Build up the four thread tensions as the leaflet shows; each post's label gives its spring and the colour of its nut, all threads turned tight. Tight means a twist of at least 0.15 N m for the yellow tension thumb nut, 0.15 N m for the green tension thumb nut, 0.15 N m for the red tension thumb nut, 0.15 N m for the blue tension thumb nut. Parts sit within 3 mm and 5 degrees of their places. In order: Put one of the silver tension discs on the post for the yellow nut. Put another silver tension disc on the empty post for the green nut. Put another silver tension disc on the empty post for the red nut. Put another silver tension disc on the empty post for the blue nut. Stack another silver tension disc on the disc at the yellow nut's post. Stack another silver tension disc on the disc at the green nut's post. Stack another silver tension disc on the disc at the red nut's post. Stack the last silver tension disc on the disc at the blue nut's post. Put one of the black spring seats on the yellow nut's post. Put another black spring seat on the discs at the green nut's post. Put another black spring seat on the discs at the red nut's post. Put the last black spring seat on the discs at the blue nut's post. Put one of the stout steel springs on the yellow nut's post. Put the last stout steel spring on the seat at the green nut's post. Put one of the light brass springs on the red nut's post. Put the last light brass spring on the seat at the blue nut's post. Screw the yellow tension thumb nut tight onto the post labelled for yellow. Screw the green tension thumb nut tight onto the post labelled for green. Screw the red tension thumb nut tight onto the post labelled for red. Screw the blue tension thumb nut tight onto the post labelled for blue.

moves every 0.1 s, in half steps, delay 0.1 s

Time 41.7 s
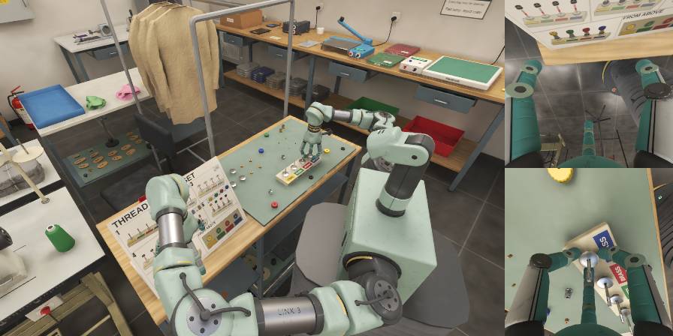C542 R566704506500600500474500403032t500476647i521513647m479512646e635652491 L448665350500600500536500593142t500582647i571459647m429459647e474618286

Ri505502500
Rm497502500
Rt500499500i501500500
R501480496
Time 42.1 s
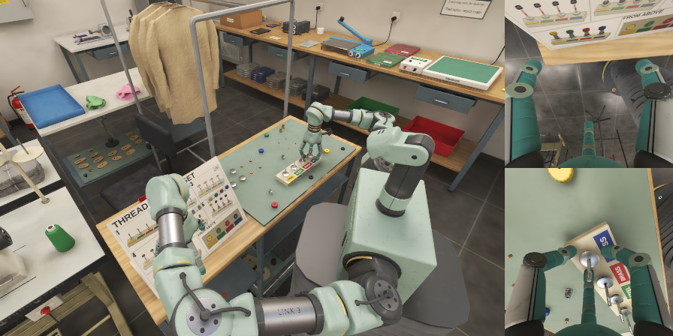C542 R566704506500600500474500403043t500470647i526515647m475514646e635652491 L448665350500600500536500593142t500582647i571459647m429459647e474618286

R501458496
R499422496
R492398493
R456408481
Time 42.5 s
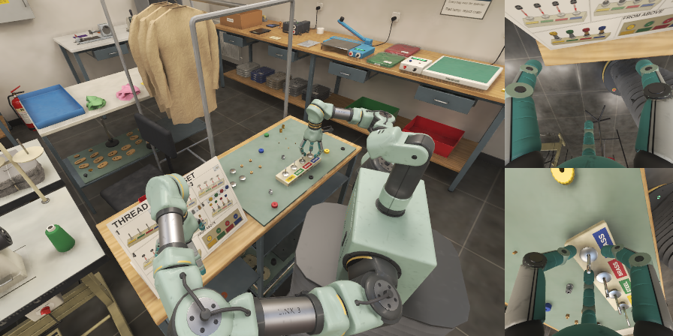C542 R566697506500600500474500403043t500470647i526515647m474515646e633651492 L448665350500600500536500593142t500582647i571459647m429459647e474618286

R415436465
R381472452
R366494446
R362508443500502500500e372456523
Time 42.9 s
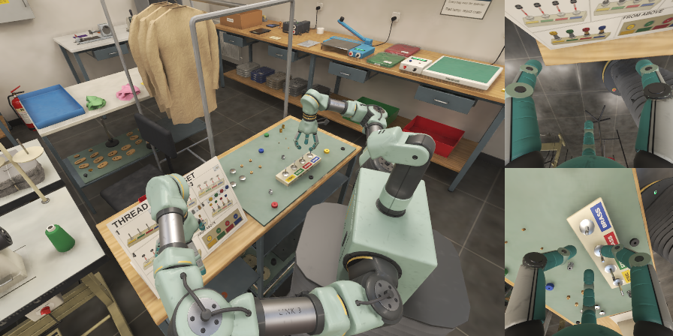C542 R553687501500600500474500403043t500470647i526515647m474515646e618644496 L448665350500600500536500593142t500582647i571459647m429459647e474618286

R362516443
R364518444
R364520444
R364522444
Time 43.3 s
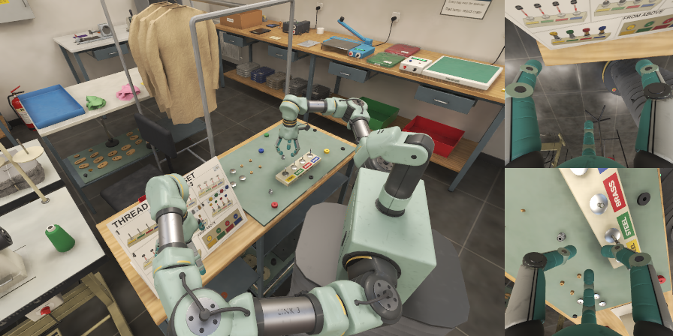C542 R530690492501600500473500404043t500470647i526515647m474515646e597638498 L448665350500600500536500593142t500582647i571459647m429459647e474618286

R362522443
R362524443
R364524444
R366522444
